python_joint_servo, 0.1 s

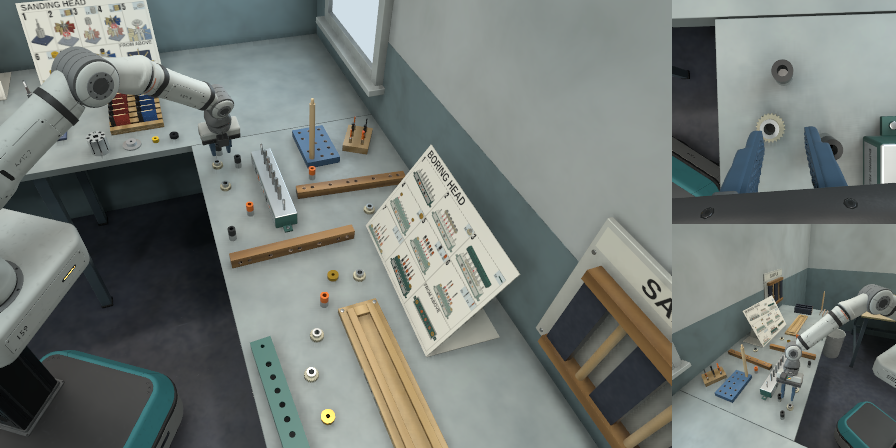R joints -66 60 69 23 44 103, 290 672 68, -19 24 -95, 80 61 0, 34. Torso joints 552. Base. Camera 873 -392 1019, -13 67 -73, 97 24 4
arm.servo_j([-1.157, 1.053, 1.209, 0.396, 0.769, 1.806])
arm.gripper.move(0.034)
torso.move(0.552)
base.move(0.000, 0.000, 0.000)

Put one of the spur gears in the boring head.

arm.servo_j([-1.175, 1.036, 1.278, 0.408, 0.696, 1.867])
